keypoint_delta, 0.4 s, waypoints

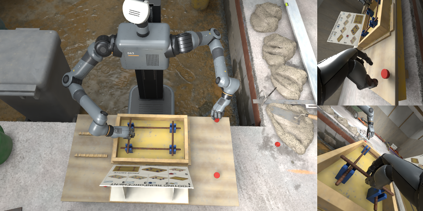R -196 1344 483, 25 97 0, 97 -25 1, 6, tips 17 36 123, 25 59 124, 6 59 124, -14 42 56. L 352 1358 607, 19 91 -36, 77 8 63, 30, tips 17 -15 123, 26 -78 125, 6 -44 75, -13 -40 67. Base. Camera 1609, -1 89 45, 100 1 0

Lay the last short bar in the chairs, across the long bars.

R500524500506498500494502500t501513496i499493498m500493497r500499501 L502499501501501502493499497t500500500i500500500m500500501r500500500 B500500500
